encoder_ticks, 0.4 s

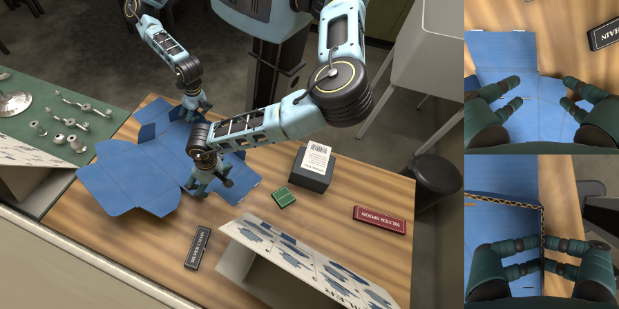R joints 38 32 -87 114 40 -85 -96, 283 -59 35, 1 0 -100, -100 1 -1, 0, tips 19 -7 105, 19 6 103, -19 7 104, -19 -7 103. L joints 86 39 -121 94 85 -57 -124, 452 194 76, -2 0 -100, 100 0 -2, 58, tips 19 37 119, 19 -37 119, -19 -37 119, -19 36 119. Torso joints 788. Base. Camera 662 478 776, -40 -37 -84, -69 73 0
2485,2409,1056,3342,2498,1079,953,0,19,-7,105,19,6,103,-19,7,104,-19,-7,103,3028,2497,669,3116,3018,1395,640,58,19,37,119,19,-37,119,-19,-37,119,-19,36,119,788,0,0,2048

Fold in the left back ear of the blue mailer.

2484,2406,1054,3335,2498,1081,951,0,19,-4,103,19,-1,97,-19,-2,97,-19,2,97,2954,2431,707,2890,3130,1368,446,58,19,37,119,19,-38,119,-19,-37,119,-19,36,119,787,0,0,2048
